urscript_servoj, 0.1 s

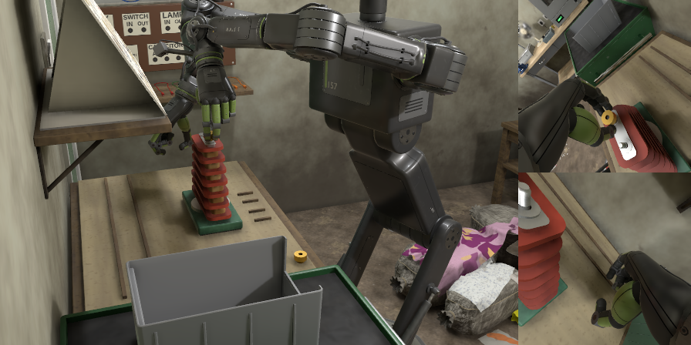R joints 111 55 -122 123 54 -60 80, 475 -218 118, 0 -1 -100, 100 0 0, 23, tips 17 20 106, 17 73 107, 6 44 74, -10 40 66, -22 39 59. L joints 109 -9 -100 72 90 -114 140, 472 -42 222, -1 1 -100, -41 -91 0, 22, tips 15 -26 125, 24 -64 125, 6 -63 126, -10 -40 66, -21 -39 60. Torso joints 465. Base. Camera 1092 956 630, -55 -73 -40, -80 61 -1
servoj([1.9438, 0.9676, -2.1228, 2.1426, 0.9415, -1.0524, 1.3896]) # right
rq_move(195) # right
set_thumb([0.017, 0.020, 0.106]) # right
set_index([0.017, 0.073, 0.107]) # right
set_middle([0.006, 0.044, 0.074]) # right
set_ring([-0.010, 0.040, 0.066]) # right
set_little([-0.022, 0.039, 0.059]) # right
servoj([1.9084, -0.1551, -1.7523, 1.2538, 1.5693, -1.9835, 2.4454]) # left
rq_move(197) # left
set_thumb([0.015, -0.026, 0.125]) # left
set_index([0.024, -0.064, 0.125]) # left
set_middle([0.006, -0.063, 0.126]) # left
set_ring([-0.010, -0.040, 0.066]) # left
set_little([-0.021, -0.039, 0.060]) # left
set_torso([0.465])
set_base([0.000, 0.000, 0.0000])

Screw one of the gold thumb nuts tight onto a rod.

rq_move(193) # right
set_thumb([0.016, 0.020, 0.106]) # right
set_little([-0.021, 0.039, 0.059]) # right
servoj([1.9083, -0.1522, -1.7506, 1.2581, 1.5682, -1.9793, 2.4436]) # left
rq_move(245) # left
set_thumb([0.017, -0.044, 0.120]) # left
set_index([0.023, -0.058, 0.123]) # left
set_middle([0.006, -0.055, 0.123]) # left
set_ring([-0.010, -0.040, 0.063]) # left
set_little([-0.020, -0.040, 0.058]) # left
set_base([0.000, 0.000, -0.0001])
